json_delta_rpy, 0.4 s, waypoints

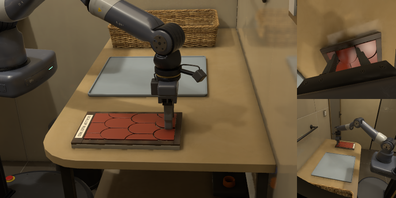R 683 -152 834, -1 1 -100, 21 -98 -1, 55. Base. Camera 971 -1103 1355, -31 85 -42, 95 32 -5

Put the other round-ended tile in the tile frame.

{"arm": {"position": {"x": -0.3, "y": -0.5, "z": 2.4}, "rotation": {"roll": 0.2, "pitch": -0.3, "yaw": -0.3}, "grip": 0.64}, "base": {"forward": 0.0, "left": -0.3, "turn_left": 0.0}}
